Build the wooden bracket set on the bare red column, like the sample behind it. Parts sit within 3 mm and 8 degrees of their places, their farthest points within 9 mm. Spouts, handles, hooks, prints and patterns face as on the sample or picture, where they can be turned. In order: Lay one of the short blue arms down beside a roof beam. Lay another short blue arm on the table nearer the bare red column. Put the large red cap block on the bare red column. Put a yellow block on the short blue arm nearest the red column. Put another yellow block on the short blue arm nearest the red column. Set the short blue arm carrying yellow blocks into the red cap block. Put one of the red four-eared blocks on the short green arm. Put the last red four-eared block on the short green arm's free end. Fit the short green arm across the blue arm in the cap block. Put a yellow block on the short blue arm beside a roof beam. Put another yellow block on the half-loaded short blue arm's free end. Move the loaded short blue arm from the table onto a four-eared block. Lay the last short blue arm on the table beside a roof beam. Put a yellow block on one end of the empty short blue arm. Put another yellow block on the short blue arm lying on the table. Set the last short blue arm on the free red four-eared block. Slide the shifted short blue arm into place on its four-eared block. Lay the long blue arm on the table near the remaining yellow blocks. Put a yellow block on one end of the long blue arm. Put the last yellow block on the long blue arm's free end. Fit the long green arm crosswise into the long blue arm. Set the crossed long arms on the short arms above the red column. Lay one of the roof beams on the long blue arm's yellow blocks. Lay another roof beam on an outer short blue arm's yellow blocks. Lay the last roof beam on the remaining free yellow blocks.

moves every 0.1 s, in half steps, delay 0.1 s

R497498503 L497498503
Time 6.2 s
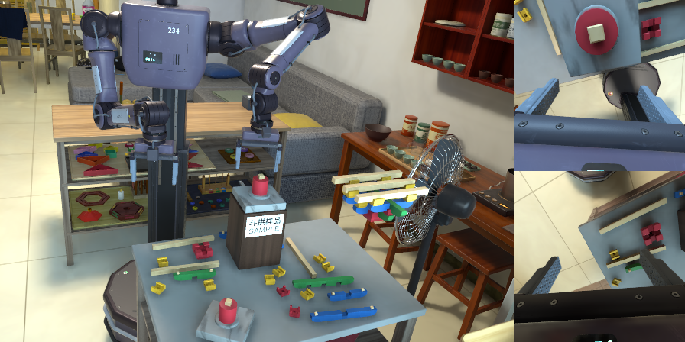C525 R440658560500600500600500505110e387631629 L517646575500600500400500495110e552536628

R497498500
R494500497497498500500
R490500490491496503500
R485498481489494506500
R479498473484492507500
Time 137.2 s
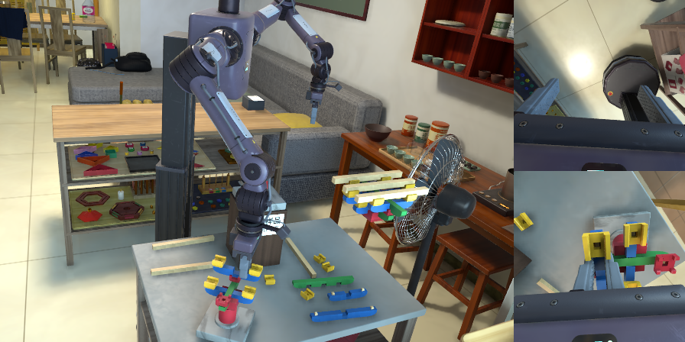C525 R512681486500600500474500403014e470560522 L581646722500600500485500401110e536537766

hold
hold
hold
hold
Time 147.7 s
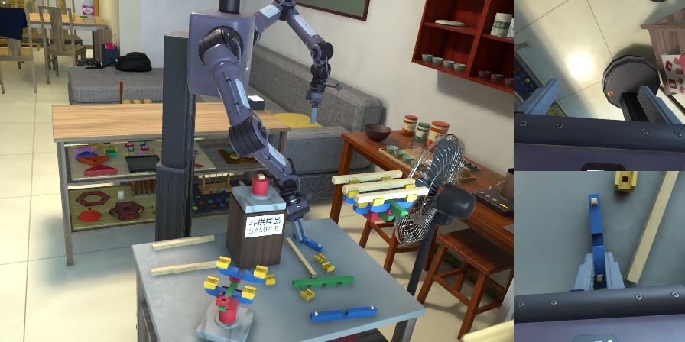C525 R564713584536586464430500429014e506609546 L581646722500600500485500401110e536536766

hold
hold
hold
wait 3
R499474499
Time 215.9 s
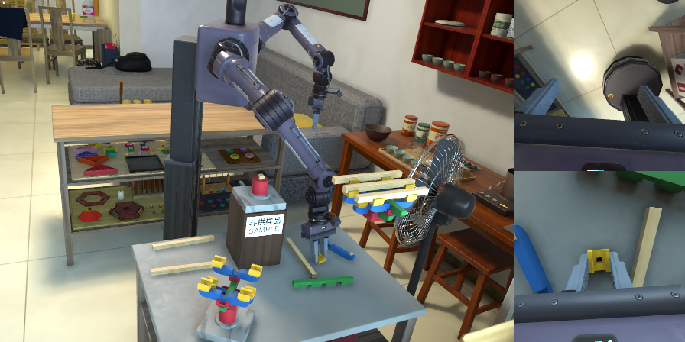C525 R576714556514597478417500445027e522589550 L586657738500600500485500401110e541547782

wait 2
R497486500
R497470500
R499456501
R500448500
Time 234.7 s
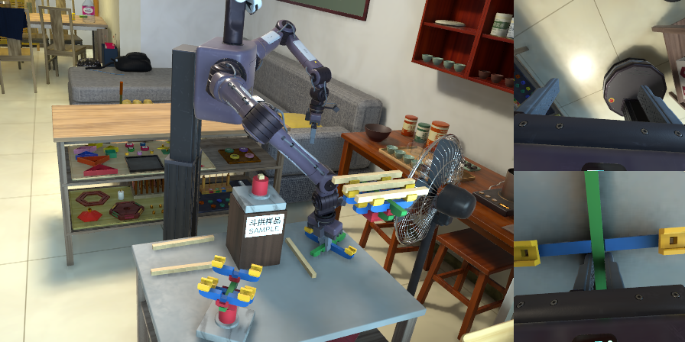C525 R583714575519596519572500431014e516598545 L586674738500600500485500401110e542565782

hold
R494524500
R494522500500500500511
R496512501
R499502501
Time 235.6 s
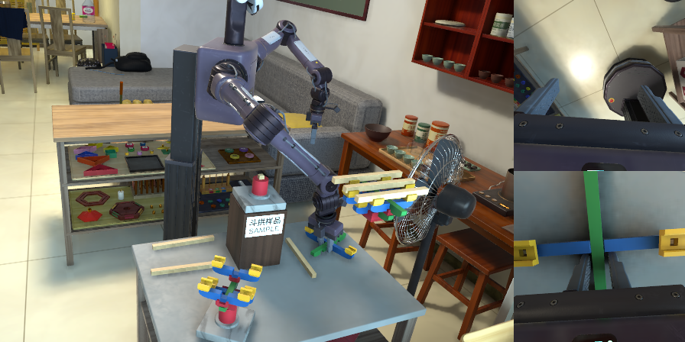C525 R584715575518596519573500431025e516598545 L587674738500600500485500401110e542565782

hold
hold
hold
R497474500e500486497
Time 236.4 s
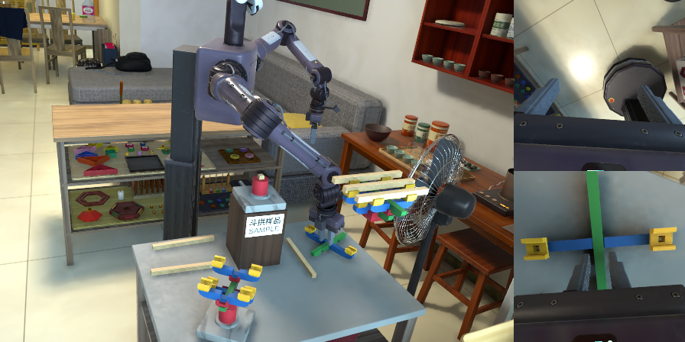C525 R583707575517597518572500431025e514594543 L586674738500600500485500401110e541565783

R515476516483500517500
R515486519483500517500
R513494516486500514500
R506504509490500510500
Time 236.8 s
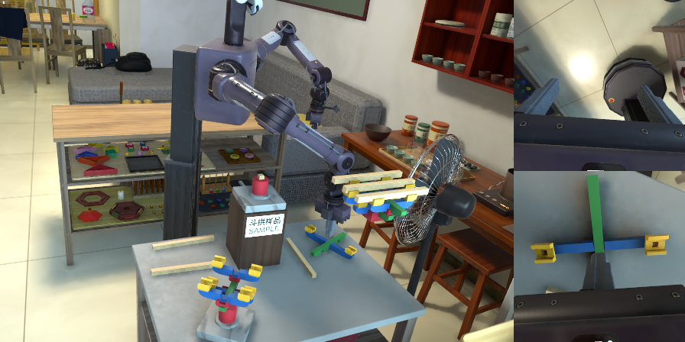C525 R586702578506600506572500431000e525591549 L587674738500600500485500401110e541565782

R500510503493500507500
hold
hold
hold
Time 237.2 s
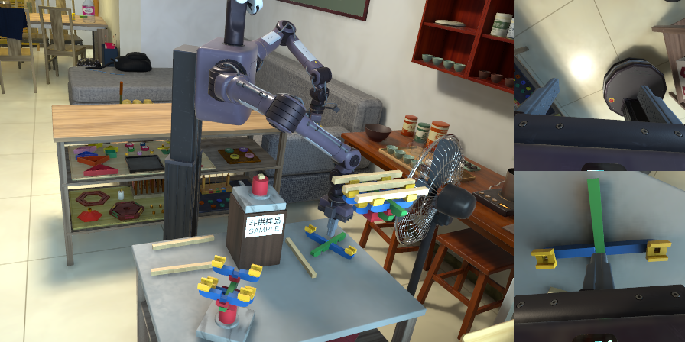C525 R587704579500600500572500431000e531592554 L586674738500600500485500401110e541565783

hold
R497510500
R500518500499500499500
R500522500
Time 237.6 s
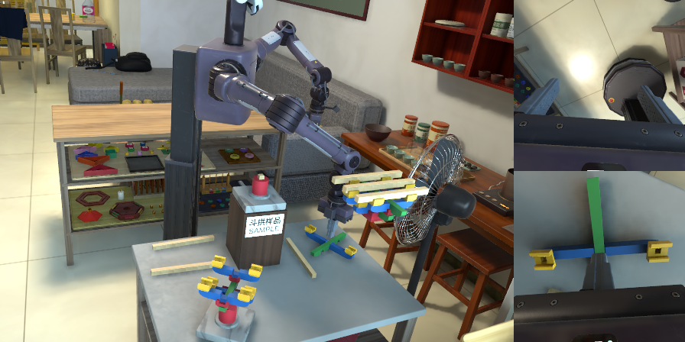C525 R587705579500600500572500431000e531592554 L586674738500600500485500401110e541565783

R497522500
R497522500
R497524500
R497522500
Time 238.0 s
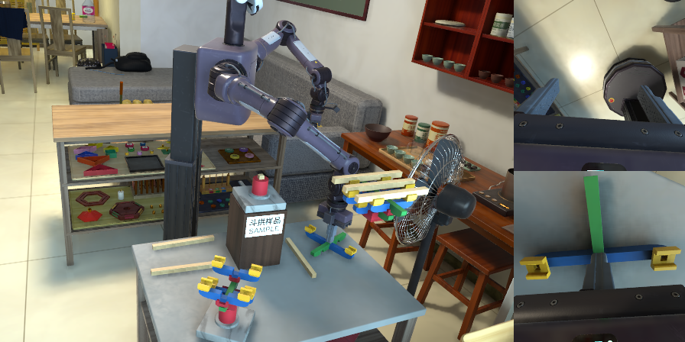C525 R587710579500600500572500431000e533595555 L586674738500600500485500401110e541565783

R496526499
R496532499
R496538499
hold
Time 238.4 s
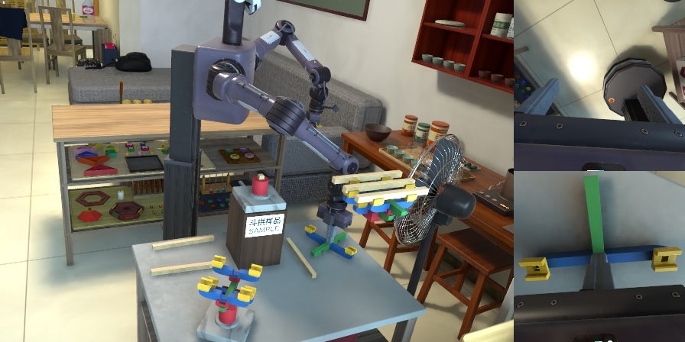C525 R588710579501600500572499431000e533596556 L586674738500600500485500401110e542565782

hold
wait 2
R493540499
R493542499500502500500
hold
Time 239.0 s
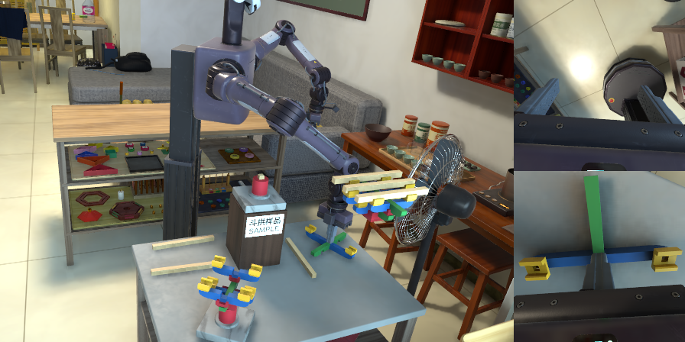C525 R588710579500600500572499431000e534596556 L586674738500600500485500401110e542565782

hold
hold
R494522500
R499500501
R499476501
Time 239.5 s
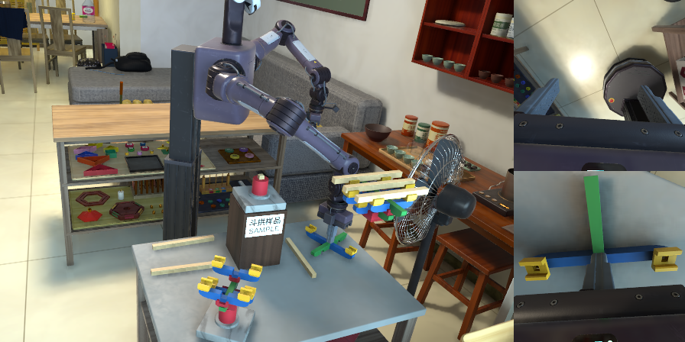C525 R588710579500600500572500430000e534596556 L586674738500600500485500401110e542565782

R496454501
R493456501
R493478501
R497498500
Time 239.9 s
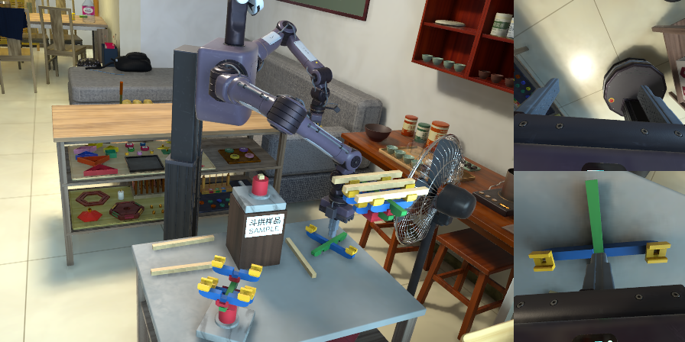C525 R588704579500600500572500430000e531592554 L586674738500600500485500401110e541565783

R500506497
hold
hold
R496498501500502500500
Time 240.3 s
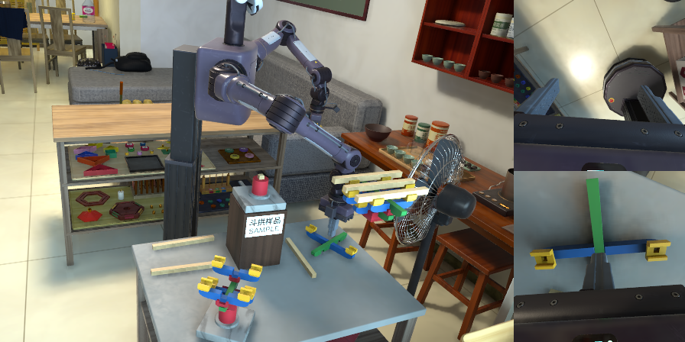C525 R588704579500600500572500430000e531592554 L587674738500600500485500401110e541565783

hold
hold
hold
hold
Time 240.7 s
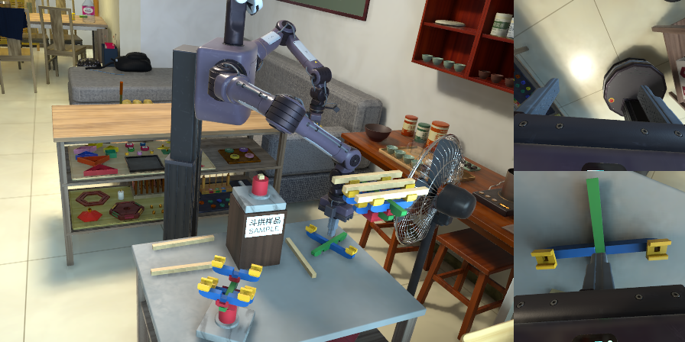C525 R588704579500600500571500430000e531592554 L586674738500600500485500401110e541565783

R499502499
hold
hold
hold
R499508501
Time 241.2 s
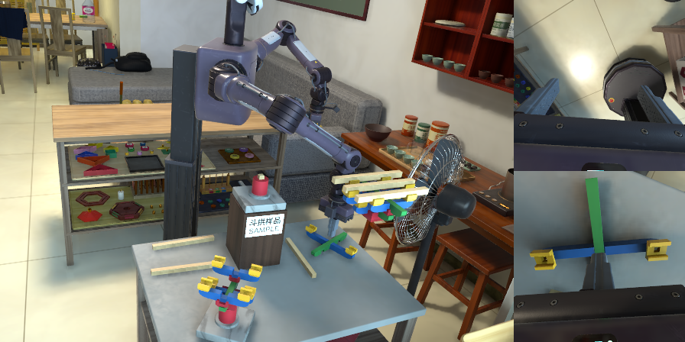C525 R588704579500600500571500430000e531593554 L586674738500600500485500401110e541565783

R499516501500498500500
R497520500
R499522499
R497524500
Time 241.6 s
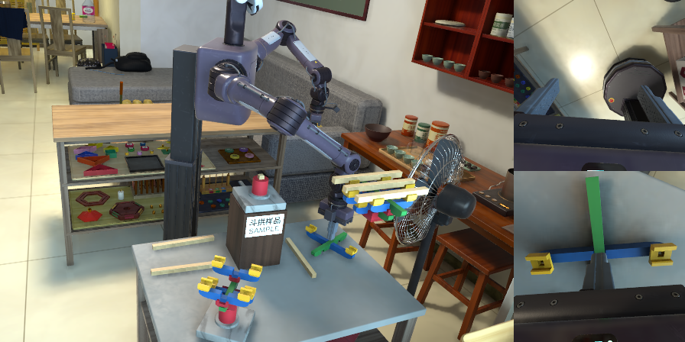C525 R588708579500600500572500430000e532594555 L586674738500600500485500401110e541565783

R497524500
R500520500
R496526499
R493532499501500501500
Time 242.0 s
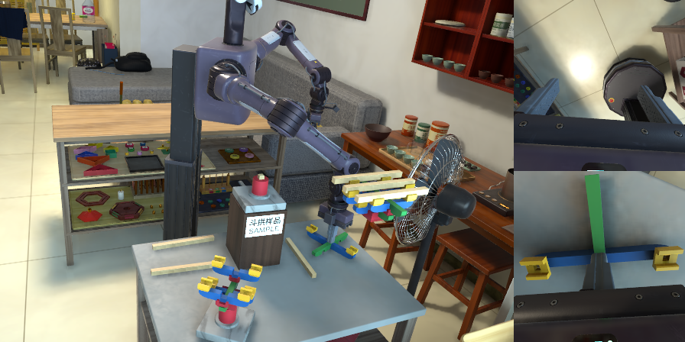C525 R588710579501600500572499430000e533596556 L586674738500600500485500401110e541565783

R493538499
hold
hold
R493542499
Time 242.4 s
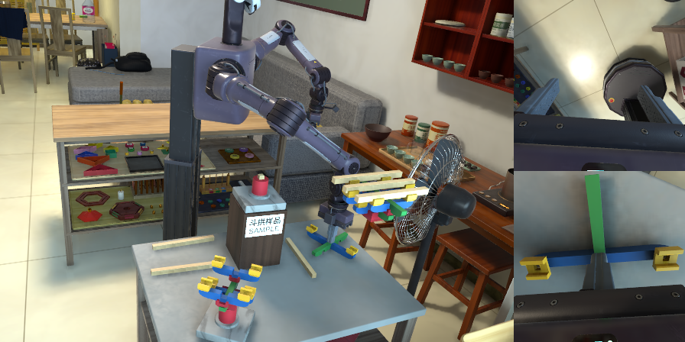C525 R588710579500600500572500430000e534597556 L586674738500600500485500401110e542565782

R494544500
hold
R493546499
R492546497500500500500
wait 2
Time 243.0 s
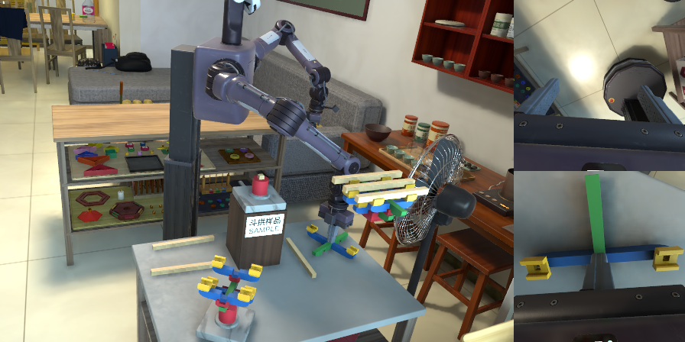C525 R589710580500600500572499430000e534597557 L586674738500600500485500401110e542565782

R494524500
R497502500
R499478501e494480494
R499456501e493468493
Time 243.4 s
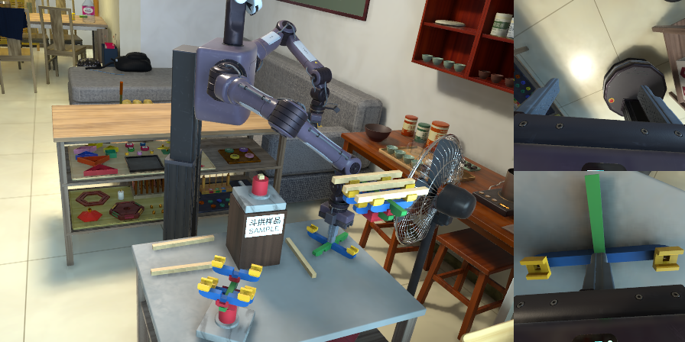C525 R589710580499600500572500430000e534596556 L587675738500600500485500401110e542565782

R496458501e494478494
R494478500
R499496499
R501504499
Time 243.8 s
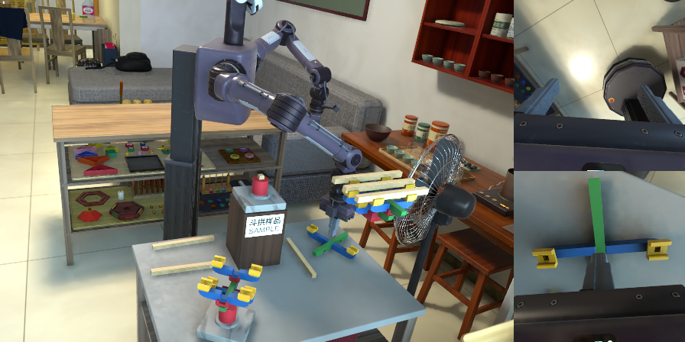C525 R589703580500600500572500430000e532592554 L586674738500600500485500401110e541565783

hold
R499502499500502500500
R497500500
hold
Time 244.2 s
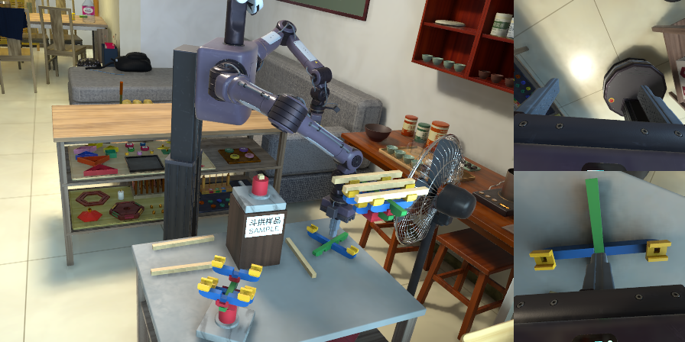C525 R589704579500600500571500430000e532592555 L587674738500600500485500401110e541565783

hold
hold
R499508499
R497516500500498500500
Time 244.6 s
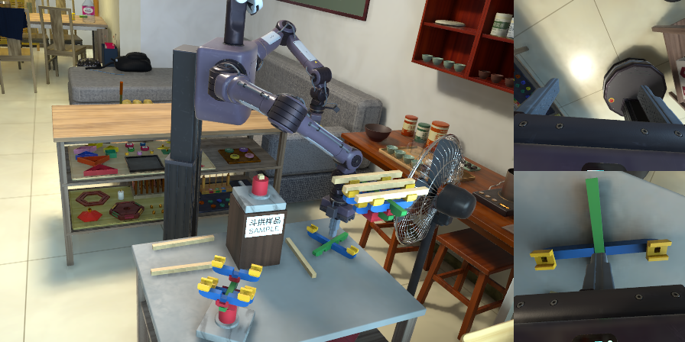C525 R589704579500600500571500430000e532592555 L586674738500600500485500401110e541565783

R497520500
R497520500
R499522499
R499524501
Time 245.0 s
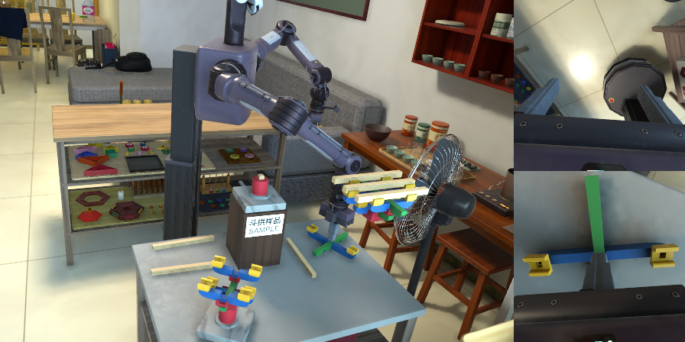C525 R589709579500600500572500430000e534594556 L586674738500600500485500401110e541565783

R499522501
R496526499
R494532497
R494538497
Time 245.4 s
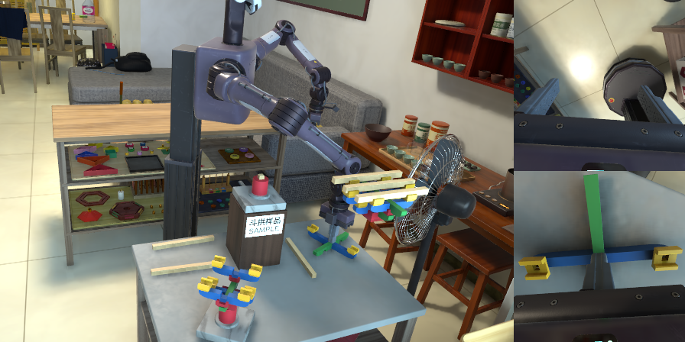C525 R590710580501600500572499430000e535596557 L586674738500600500485500401110e542565782

hold
hold
R494542497
R494544497
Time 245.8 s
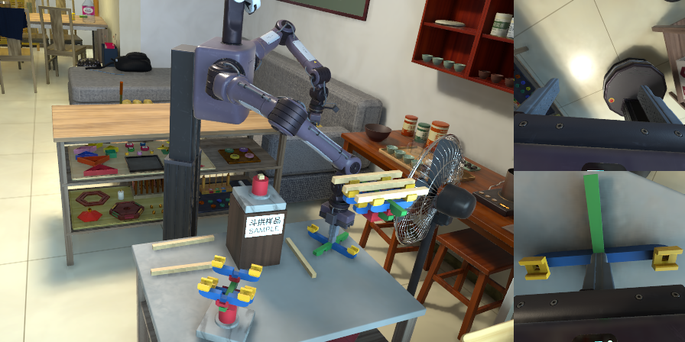C525 R590710580500600500572500430000e535596557 L586674738500600500485500401110e542565782

hold
hold
hold
R490524498500500500500
R497502500
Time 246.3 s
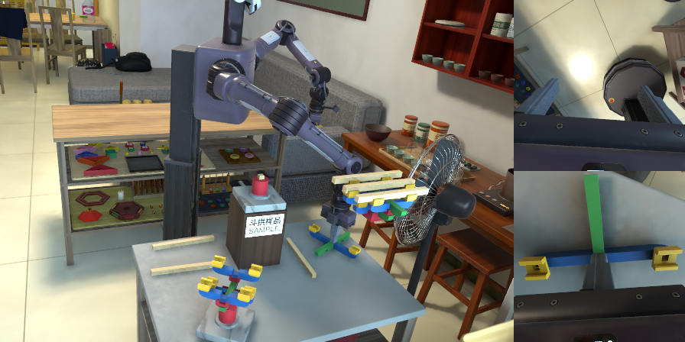C525 R591710580501600500572499430000e536596558 L586674738500600500485500401110e542565782

R499478501
R499456501
R496458504
R493478501
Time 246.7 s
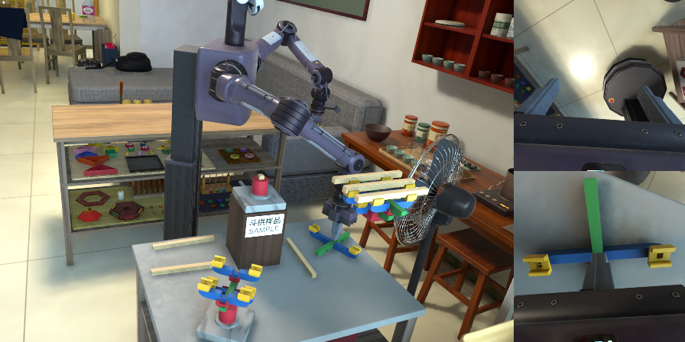C525 R592706580500600500572500430000e534594556 L587674737500600500485500401110e541565782

R497496500
R501504499
hold
R497502500
